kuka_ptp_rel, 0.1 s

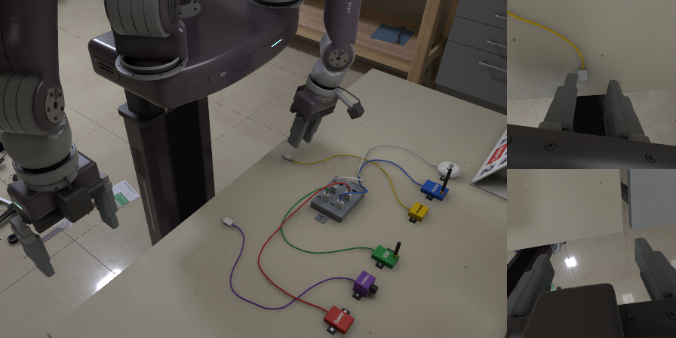R joints 60 24 13 112 0 31 -60, 239 -500 226, 0 0 -100, 0 -100 0, 94. L joints -26 19 58 102 -119 -15 -44, 247 42 79, -20 -16 -97, -13 -97 18, 33. Torso joints 840. Base. Camera 678 -666 717, -47 58 -66, 78 63 0

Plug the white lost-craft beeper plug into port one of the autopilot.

R: PTP_REL {A1 0.01, A2 -0.05, A3 0.01, A4 0.05, A5 0.01, A6 -0.03, A7 -0.01}
L: PTP_REL {A1 -2.69, A2 2.70, A3 -2.15, A4 1.08, A5 0.96, A6 2.27, A7 4.12}
